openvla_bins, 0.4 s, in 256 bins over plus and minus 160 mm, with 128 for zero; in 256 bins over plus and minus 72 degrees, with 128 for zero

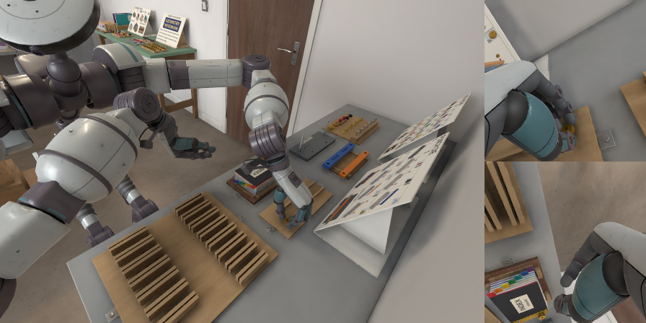R -111 -32 745, 90 19 39, -43 38 82, 4, tips 21 41 153, 24 76 154, 9 54 93. L 138 172 700, -6 78 62, -81 -40 43, 8, tips 21 -42 153, 34 -72 154, 9 -70 154. Base. Camera 584, 6 -78 -62

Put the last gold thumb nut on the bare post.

128 128 128 128 128 128 8 128 128 128 128 128 128 128 128 128 130 84 125 128 126 126 0 128 128 128 128 128 128 128 128 128 128 128 128
